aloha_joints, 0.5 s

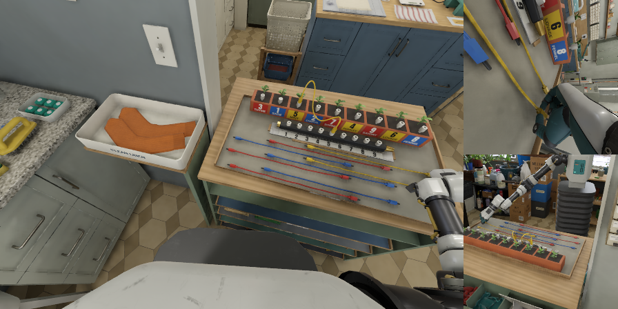R joints 3 48 62 14 -38 2, 372 -722 25, -17 -52 -83, 97 -24 -5, 0, tips 18 35 106, 18 58 107, 6 44 68, -9 40 60, -21 40 55. Torso joints 437. Base. Head 3 57. Camera 61 -3 686, 54 3 -84, 6 -100 0
[0.056, 0.836, 1.079, 0.249, -0.671, 0.032, 0.00, 0.018, 0.035, 0.106, 0.018, 0.058, 0.107, 0.006, 0.044, 0.068, -0.009, 0.040, 0.060, -0.021, 0.040, 0.055, 0.437, 0.000, 0.000, 0.000, 0.057, 0.994]

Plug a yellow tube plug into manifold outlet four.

[0.012, 0.887, 1.163, 0.284, -0.722, 0.066, 0.00, 0.018, 0.043, 0.101, 0.020, 0.048, 0.102, 0.007, 0.044, 0.063, -0.010, 0.041, 0.057, -0.021, 0.040, 0.052, 0.437, 0.000, 0.000, 0.000, 0.057, 0.994]
